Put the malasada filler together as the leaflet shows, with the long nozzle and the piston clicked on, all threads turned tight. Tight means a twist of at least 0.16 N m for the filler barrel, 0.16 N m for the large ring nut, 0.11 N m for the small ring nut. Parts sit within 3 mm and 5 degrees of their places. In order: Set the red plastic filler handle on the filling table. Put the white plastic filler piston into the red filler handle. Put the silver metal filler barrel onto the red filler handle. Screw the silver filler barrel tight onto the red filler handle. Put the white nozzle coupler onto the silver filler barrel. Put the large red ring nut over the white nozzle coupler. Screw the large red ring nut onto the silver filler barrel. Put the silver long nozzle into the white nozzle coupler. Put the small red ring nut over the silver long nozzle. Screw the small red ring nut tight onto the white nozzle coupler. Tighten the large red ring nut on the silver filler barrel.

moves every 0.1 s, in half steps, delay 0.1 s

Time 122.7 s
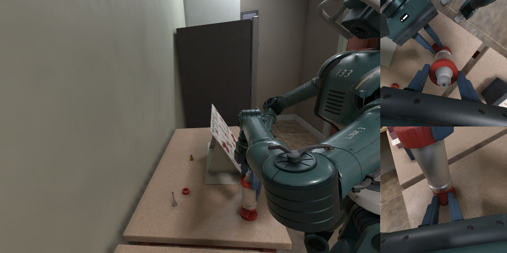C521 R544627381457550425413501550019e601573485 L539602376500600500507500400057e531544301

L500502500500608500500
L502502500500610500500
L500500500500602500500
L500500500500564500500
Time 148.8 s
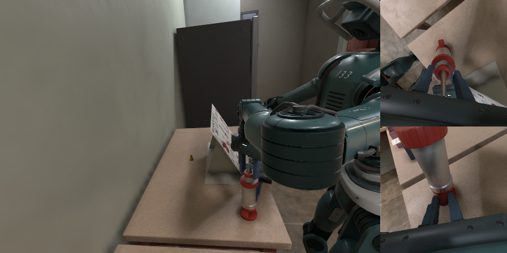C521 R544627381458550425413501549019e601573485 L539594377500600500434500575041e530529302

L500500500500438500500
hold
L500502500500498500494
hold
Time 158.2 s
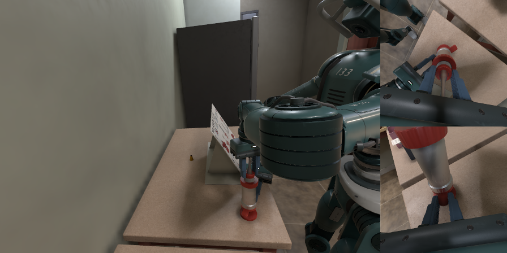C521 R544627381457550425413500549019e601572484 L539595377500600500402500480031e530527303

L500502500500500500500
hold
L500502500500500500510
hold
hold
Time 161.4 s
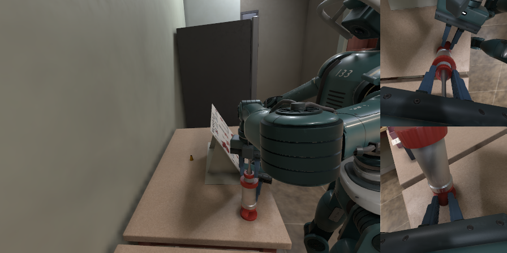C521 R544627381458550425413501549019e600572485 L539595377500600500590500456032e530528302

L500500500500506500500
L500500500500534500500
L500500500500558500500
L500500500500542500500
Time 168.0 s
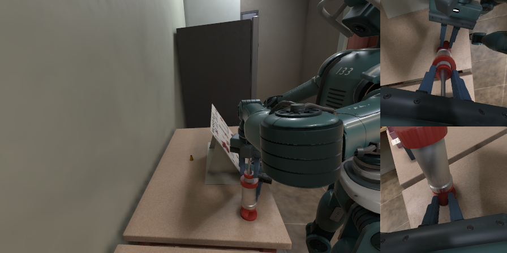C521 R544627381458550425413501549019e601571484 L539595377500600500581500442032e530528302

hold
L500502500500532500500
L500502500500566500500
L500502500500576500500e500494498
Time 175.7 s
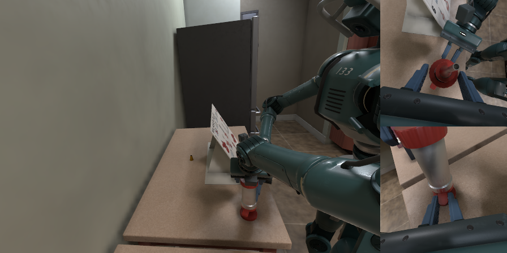C521 R544627381458550425413501549019e600571484 L539601377514583553597500475062e548533278

L500500500500500500495
hold
L500500500500502500500
L500500500500514502500
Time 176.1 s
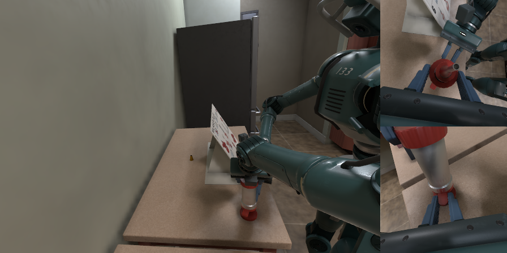C521 R544627381458550425413501549019e601571484 L539601377514583553597500475056e548533278

L502500500500528502495
L502500500500534500500
L502500500500536500500
L502500500500526500500
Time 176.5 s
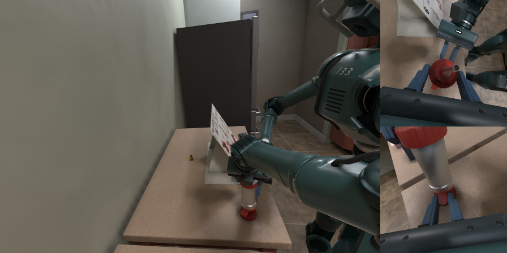C521 R544627381456550425414501551019e602573484 L539601377521583551592500461056e546533279

L502500500500510500505
hold
hold
hold
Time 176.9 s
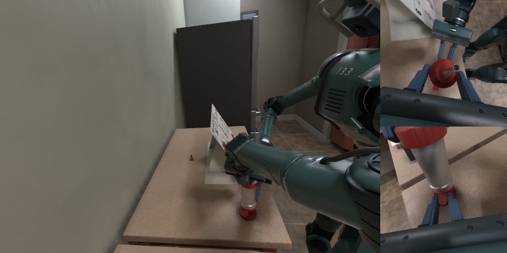C521 R544627381457550425414501550019e601573484 L539601377526583549588501452056e545534281

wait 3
L502502500498504500500
hold
hold
L502502498500518500500
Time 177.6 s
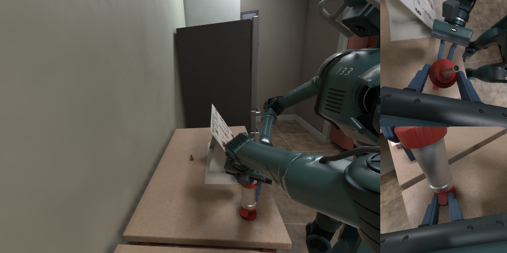C521 R544627381457550425414501550019e602573484 L539601377526584548588501452056e545534281

L502502498500532500500
L502502500500536500500
L504502502500534500500
L502500502500522500500
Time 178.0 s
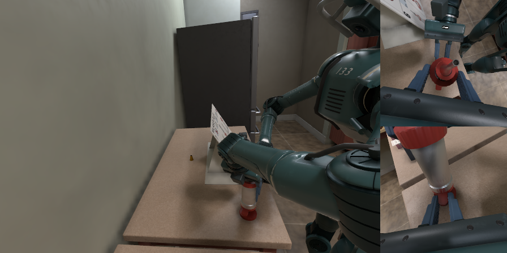C521 R544627382457550425413500550019e601572484 L539601377535584542576501435056e542534284

L502500500500510500500
hold
hold
L502500500500504500525
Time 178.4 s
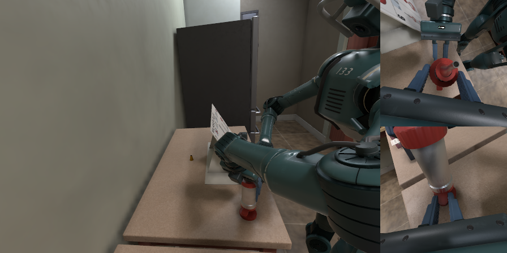C521 R544627381457550425414500550019e602573484 L539601377538583540572501431056e541534286

hold
hold
L498500500
hold
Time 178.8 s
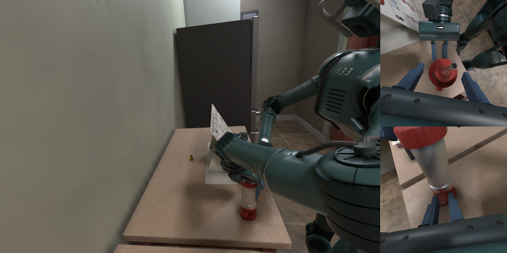C521 R544627381458551425413501549019e600571484 L539601377538583540571501430081e540534286

hold
L495498494
L487494485
L478492478
L473490474
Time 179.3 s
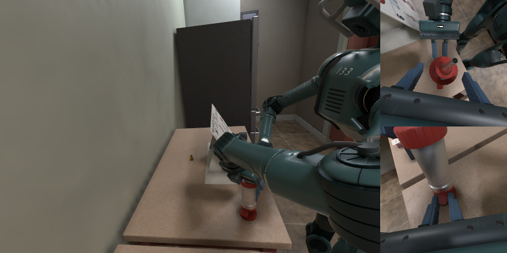C521 R544627381458550425413501549019e600571484 L538601376538583539571501430081e541534285

L475490474
L480490478
L487484487
L493468495498498500500
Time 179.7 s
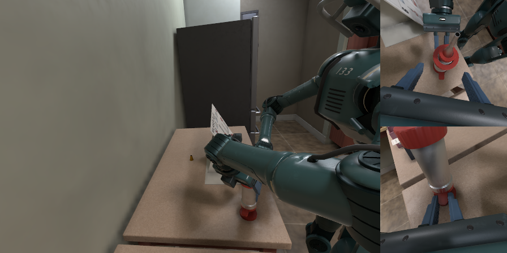C521 R544627381458550425413501549019e600571484 L533599370538583540571501430081e543534282

L500450502492490499495
L507434505480476498500e500472500
L511428511468458499495e493464509
L516434517458440500500e482462524
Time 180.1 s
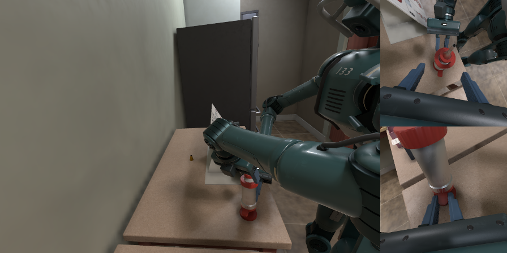C521 R544627381458550425413501549019e600571484 L532588370535586537577495437076e544530282

L518448518452426503495e473460537
L516462519452420507500e468456547
L516476517459420510495e469454555
L513490515465424513500e473454553
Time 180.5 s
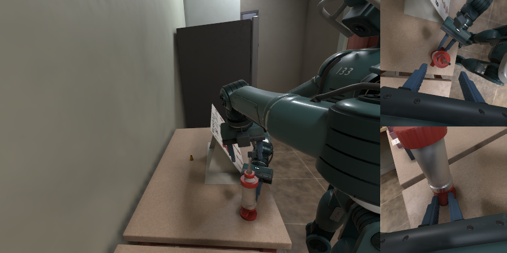C521 R544627381458550425413501549019e601572484 L536576374517597518598485488067e539521289

L511498513473436515495
L509500509483454512500
L507500505491472509496
L502500502496488504500
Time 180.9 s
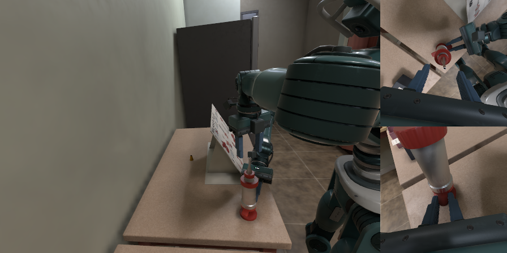C521 R544627381458550425413501549019e600572484 L538575376502600502593498537057e534513300

hold
hold
hold
L502518500
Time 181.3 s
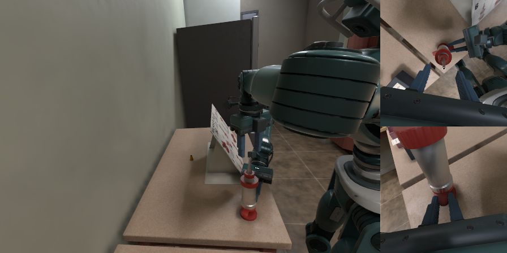C521 R544627381458550425413501549019e600571484 L539575377500600501591500542053e533512301

L502538498500500498496
L500554498
L498564500500500500494
L500562500
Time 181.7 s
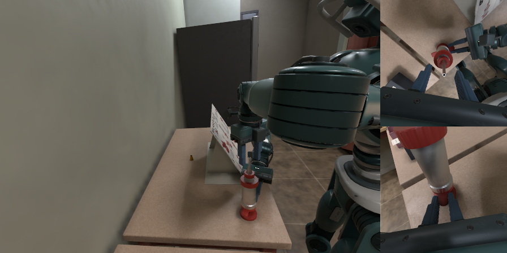C521 R544627381458550425413501549019e600571484 L539584376501600501591499542046e532515302

L500554500
L500538500e495512511
L500524500e497504508
L500512500
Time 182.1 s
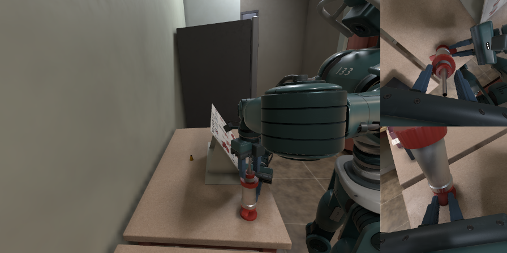C521 R544627381458550425413501549019e600571484 L539594377500600500591499542046e530520303

hold
hold
L500498500500500500494
hold
hold
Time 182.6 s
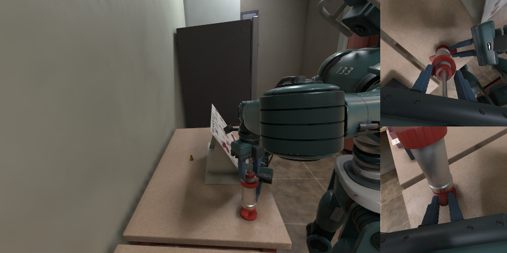C521 R544627381458550425413501549019e600571484 L539595377500600501591499542046e530520304

L500500500500500500494
hold
L500500500500500500494
hold
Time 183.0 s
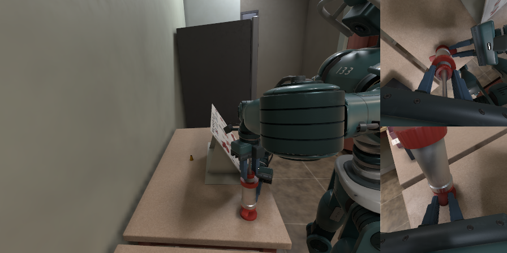C521 R544627381458550425413501549019e601571484 L539595377500600501591499542034e530520304

hold
L500500500500506500500
L500502500500544502494
L500502500500576502500
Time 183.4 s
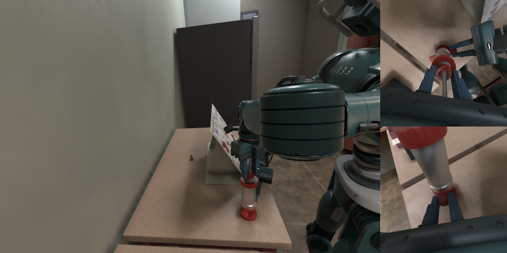C521 R544627381458550425413501549019e601571484 L539595377500600501592499540032e530520304

L500502500500556500500
L500502500500520500500
hold
hold
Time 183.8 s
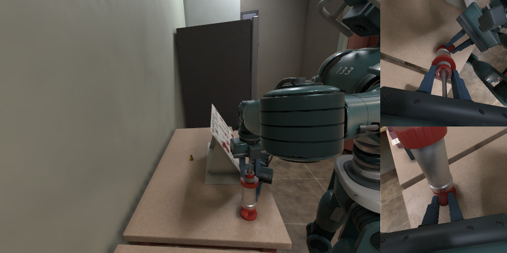C521 R544627381458551425413501549019e601571484 L539595377500600501600500504032e530521304

L500502500500520500500
L500502500500534500500
L500502500500524500500
hold
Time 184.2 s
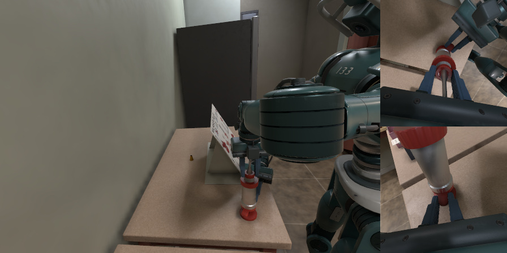C521 R544627381458550425413501549019e601571484 L539595377500600501600500490032e530521304

hold
L500502500500534502500e500492502
L500502500500562502500
L500502500500544500500
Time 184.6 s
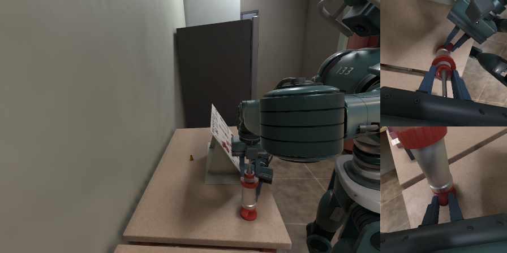C521 R544627381458550425413501549019e601571484 L539595377500600501597500476032e530520304

hold
hold
hold
L500502500500534502500
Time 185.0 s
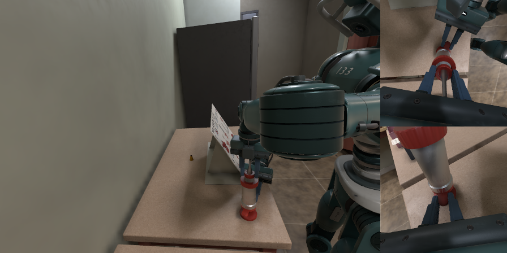C521 R544627381458551425413501549019e601571484 L539595377500600501591500458032e530520304

L500502500500560502500
L500502500500544500500
hold
hold
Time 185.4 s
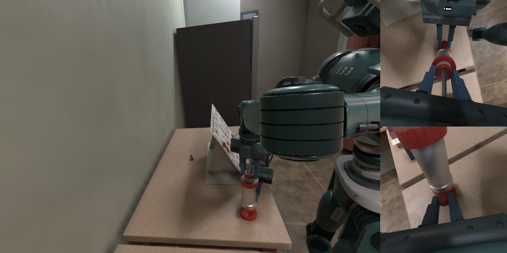C521 R544627381458550425413501549019e601571484 L539595377500600500575500434032e530521304

hold
L500502500500534500500
L500502500500566502500e500496502
L500502500500576502500
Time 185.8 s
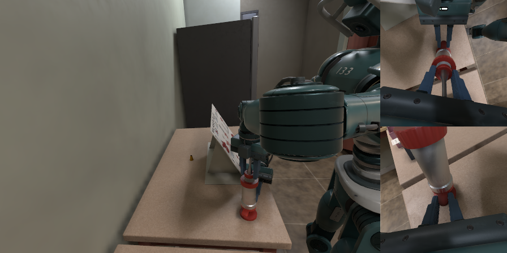C521 R544627381458551425413501549019e601571484 L539595377500600500566500425032e530521304

L500502500500572500500
L498502500500546500500
hold
L500502500
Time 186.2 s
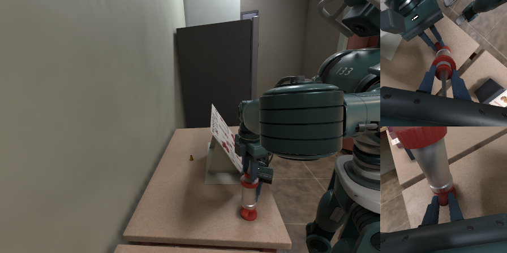C521 R544627381458551425413501549019e601571484 L539595376500600500524500403032e530520304

hold
L500502500502506500500
L500502500502534500500
L500502500500562502500e500494502
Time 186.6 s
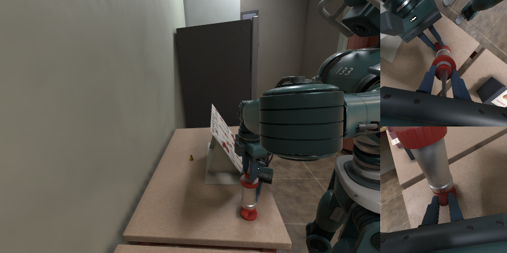C521 R544627381458551425413501549019e601571484 L539595376500600500521500402032e530521304

L500502500500576502500
L500502500500572500500
L500502500500544500500
L500502500500516500500
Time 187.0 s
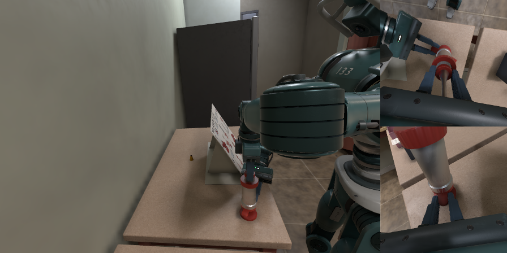C521 R544627381458551425413501549019e601571484 L539595376500600500471500404032e530520304

hold
hold
L500502500500532500500
L500504500500566500500
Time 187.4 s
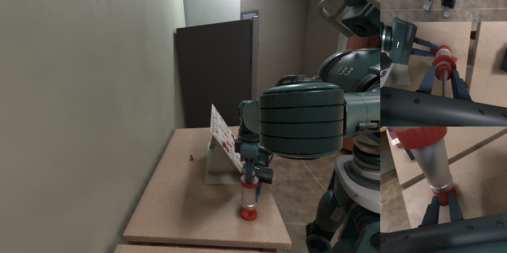C521 R544627381458551425413501549019e600571484 L539595376500600500464500407032e530520304

L500504500502576500500e502496498
L500504500502572500500
L500504500500546500500
hold
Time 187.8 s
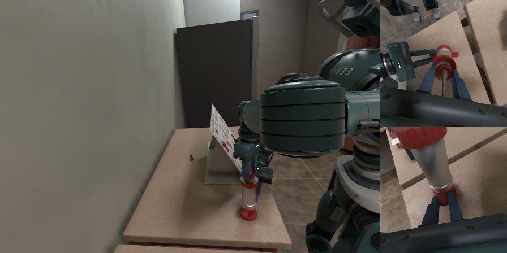C521 R544627381458551425413501550019e600571484 L539595376500600501422500438032e530520304

hold
hold
L500500500
L500498500
hold
L500498500
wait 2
L500500500500500500521
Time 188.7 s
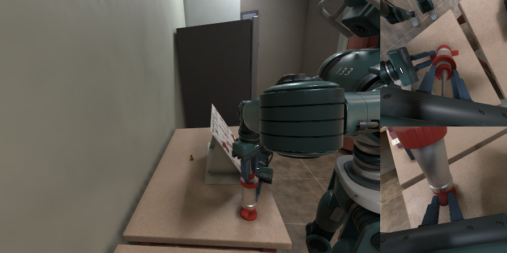C521 R544627381458550425413501549019e600571484 L539595376500600500418500443032e530520304

L500498500
L500482500
L500460500
L500436500
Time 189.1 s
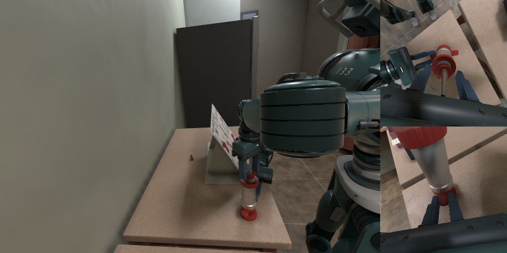C521 R544627381458550425413501549019e600571484 L539594376500600500418500443053e530519304

L500424498502494498507
L497430492511468493500
L495446486521440486508e536498436
L494470480526424479500e545514425
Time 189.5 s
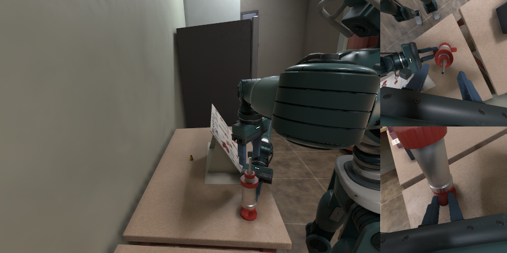C521 R544627381458550425413501549019e600571484 L538579376502600504424504435060e534515298

L492490479526416473507e549532423
L492506479521412466500e548536433
L492516481518412462504
L493526485512414461500
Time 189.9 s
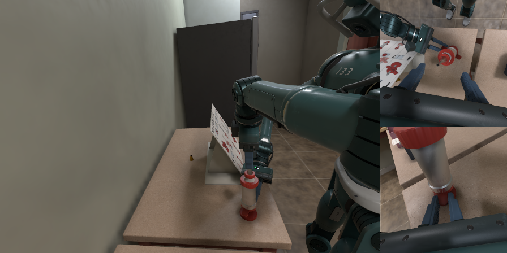C521 R544627381458550425413501549019e600571484 L537575371512596527481529406075e544520282

L495538486506414457500
L495552490500414456500
L497564492496416454500
L497566494494424458500
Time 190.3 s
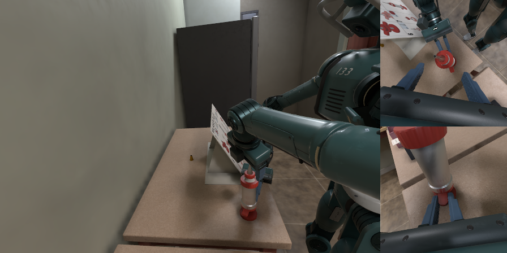C521 R544627381458551425413501549019e600571484 L535583368518589542552528419080e552527275

L497562494492434463500
L500548496493448471500
L500534498494464480500e498498504
L500518498497482490500
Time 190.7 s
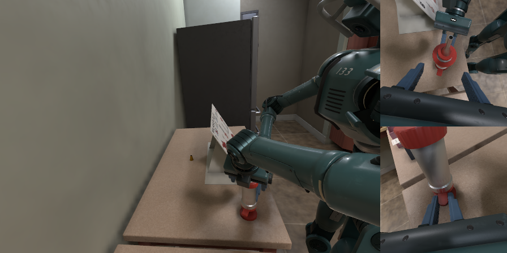C521 R544627381458550425413501549019e600571484 L535597367520586548590504456080e553530274

hold
hold
hold
L505502514
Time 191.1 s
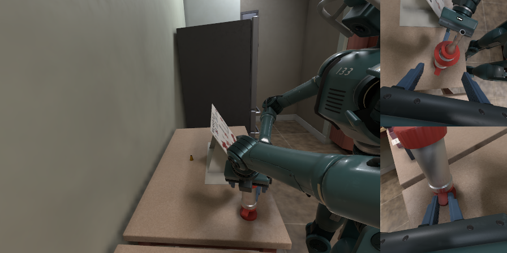C521 R544627381458550425413501549019e600571484 L535599367520585548593499463080e552530274

L511506529500500500497
L516510537
L516510537
L513508529
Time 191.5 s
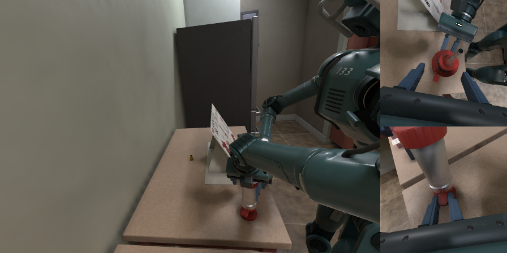C521 R544627381458550425413501549019e600571484 L538601373520586548593499463077e548529278

L508504521
hold
hold
L500500500
